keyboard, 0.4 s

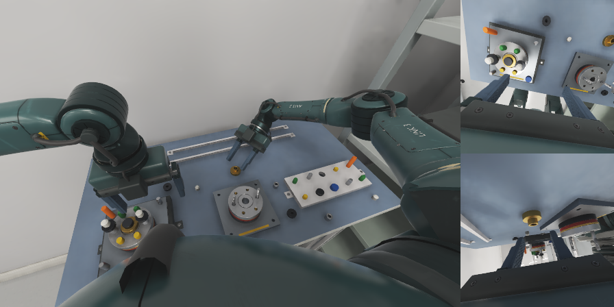R 21 476 392, -55 57 -61, 74 0 -67, 51. L -161 341 184, 0 100 0, 95 -1 31, 107. Base. Camera 531, 0 74 67, 100 0 0

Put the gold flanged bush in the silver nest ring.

R> f20
